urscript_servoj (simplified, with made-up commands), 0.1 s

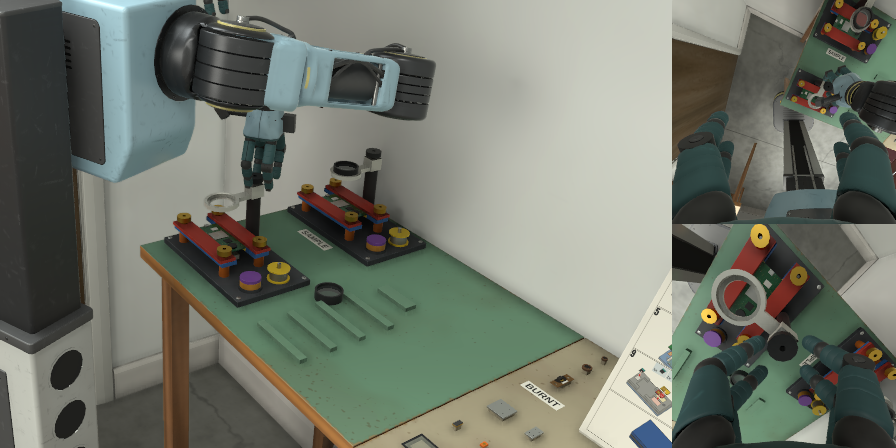R joints 78 30 -93 106 -103 84 -122, 411 -58 153, 0 0 -100, 94 34 0, 37, tips 19 -27 131, 19 27 131, -19 26 131, -19 -27 131. L joints 128 36 -97 104 -57 97 -22, 397 108 438, 0 0 -100, 0 -100 0, 112, tips 19 66 131, 19 -66 131, -19 -66 131, -19 66 131. Torso joints 756. Base. Camera -737 -825 759, 79 42 -45, 50 -86 8
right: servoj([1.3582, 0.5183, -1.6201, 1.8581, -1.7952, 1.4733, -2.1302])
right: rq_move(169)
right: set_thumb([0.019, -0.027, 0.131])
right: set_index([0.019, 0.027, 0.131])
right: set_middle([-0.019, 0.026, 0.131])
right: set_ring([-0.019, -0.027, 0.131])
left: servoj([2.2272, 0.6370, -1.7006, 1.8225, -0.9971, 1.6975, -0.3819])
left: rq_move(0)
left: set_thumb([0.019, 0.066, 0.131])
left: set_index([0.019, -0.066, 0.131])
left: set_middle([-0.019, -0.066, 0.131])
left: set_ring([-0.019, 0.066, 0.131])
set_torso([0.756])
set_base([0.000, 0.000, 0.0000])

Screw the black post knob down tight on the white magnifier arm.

right: servoj([1.3867, 0.5050, -1.6434, 1.8207, -1.7686, 1.4531, -2.6583])
right: rq_move(193)
right: set_thumb([0.019, -0.023, 0.131])
right: set_index([0.019, 0.021, 0.131])
right: set_middle([-0.019, 0.020, 0.131])
right: set_ring([-0.019, -0.022, 0.131])
set_base([0.000, 0.000, 0.0002])
